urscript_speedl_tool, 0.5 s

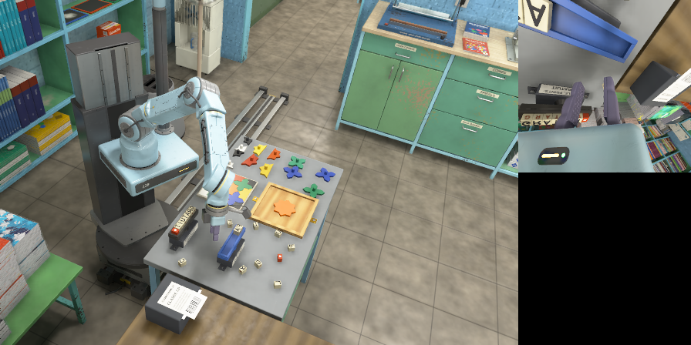R -22 1035 882, 1 97 -26, 28 -25 -93, 31. Base. Camera 1140, 7 65 75, 99 -11 0

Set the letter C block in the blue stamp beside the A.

speedl(in_tool([-0.186, 0.009, 0.078, 0.25, 0.16, 1.80]), a=5)
rq_move(146)
set_base([0.000, 0.000, 0.000])
